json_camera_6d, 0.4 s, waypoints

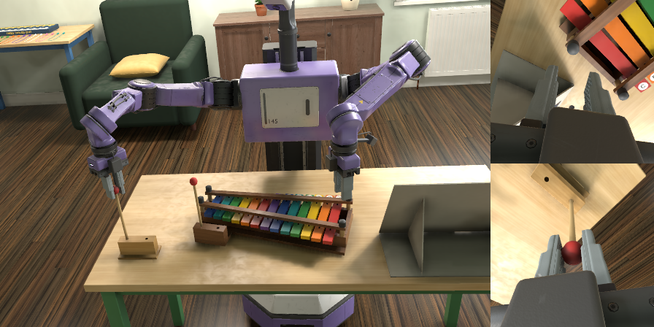R -368 79 1360, 8 88 47, -67 40 -63, 22. L 267 76 1309, 8 88 47, -26 -44 86, 32. Base. Camera 913, -8 -87 -48
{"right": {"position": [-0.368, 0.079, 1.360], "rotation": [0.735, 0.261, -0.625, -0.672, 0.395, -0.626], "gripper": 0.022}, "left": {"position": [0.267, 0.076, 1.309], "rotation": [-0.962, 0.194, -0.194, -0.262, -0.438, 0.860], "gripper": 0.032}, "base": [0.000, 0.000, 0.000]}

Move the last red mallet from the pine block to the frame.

{"right": {"position": [-0.365, 0.030, 1.329], "rotation": [0.715, 0.280, -0.641, -0.695, 0.388, -0.605], "gripper": 0.017}, "left": {"position": [0.267, 0.075, 1.309], "rotation": [-0.962, 0.193, -0.194, -0.262, -0.438, 0.860], "gripper": 0.032}, "base": [0.000, 0.000, 0.000]}
